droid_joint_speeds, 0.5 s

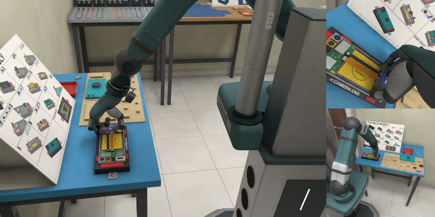R joints -91 36 107 13 0, 34 536 28, 0 -23 -97, -2 97 -23, 11, tips 17 28 106, 18 66 108, 6 44 74. Torso joints 600. Base. Camera -651 408 542, 85 -4 -53, -3 -100 3

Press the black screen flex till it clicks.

[0.00, -0.01, 0.02, -0.01, 0.00, 0.89, 0.000, 0.000, 0.000, 0.000, -0.002, -0.001, 0.000, 0.000, 0.000, 0.000, 0.000, 0.000, 0.000]
